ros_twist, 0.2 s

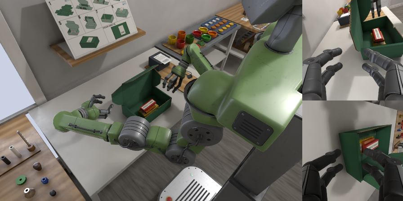R 478 -153 896, -1 69 -73, 9 73 68, 45, tips 18 -30 147, 18 30 147, -18 30 147, -18 -30 147. L 580 228 957, 22 -89 -41, -95 -9 -32, 44, tips 18 30 146, 18 -30 146, -18 -30 147, -18 30 147. Base. Camera -52 551 1703, 48 -50 -72, -70 -71 3

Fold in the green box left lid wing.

right_twist: {linear: {x: -0.007, y: 0.024, z: -0.073}, angular: {x: -0.08, y: -0.23, z: 0.23}}
right_gripper: {position: 0.045}
right_thumb: {thumb_x: 0.000, thumb_y: 0.000, thumb_z: 0.000}
right_index: {index_x: 0.000, index_y: 0.000, index_z: 0.000}
right_middle: {middle_x: 0.000, middle_y: 0.000, middle_z: 0.000}
right_ring: {ring_x: 0.000, ring_y: 0.000, ring_z: 0.000}
left_twist: {linear: {x: 0.122, y: 0.004, z: 0.010}, angular: {x: -0.53, y: 0.67, z: 0.49}}
left_gripper: {position: 0.044}
left_thumb: {thumb_x: 0.000, thumb_y: 0.000, thumb_z: 0.000}
left_index: {index_x: 0.000, index_y: 0.000, index_z: 0.000}
left_middle: {middle_x: 0.000, middle_y: 0.000, middle_z: 0.000}
left_ring: {ring_x: 0.000, ring_y: 0.000, ring_z: 0.000}
cmd_vel: {linear: {x: 0.000, y: 0.000}, angular: {z: 0.00}}
